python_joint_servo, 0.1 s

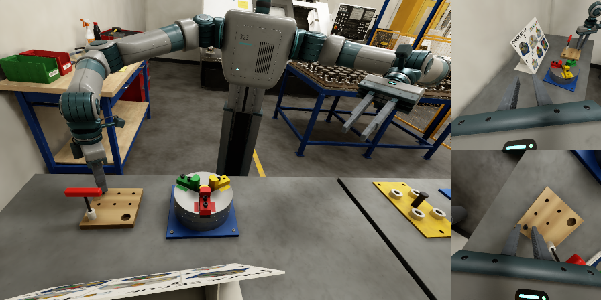R joints 71 48 -78 74 -102 84 -107, 687 -424 60, 0 0 -100, 74 68 0, 28. L joints 87 69 -80 119 -96 40 10, 658 246 353, 61 -57 -54, -68 -73 -1, 32. Torso joints 823. Base. Camera 1147 -49 567, -83 -2 -56, -10 99 12
right.servo_j([1.236, 0.838, -1.363, 1.289, -1.777, 1.463, -1.875])
right.gripper.move(0.028)
left.servo_j([1.519, 1.204, -1.398, 2.072, -1.684, 0.699, 0.176])
left.gripper.move(0.032)
torso.move(0.823)
base.move(0.000, 0.000, 0.000)

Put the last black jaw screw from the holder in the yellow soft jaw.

right.servo_j([1.214, 0.835, -1.365, 1.278, -1.783, 1.437, -1.881])
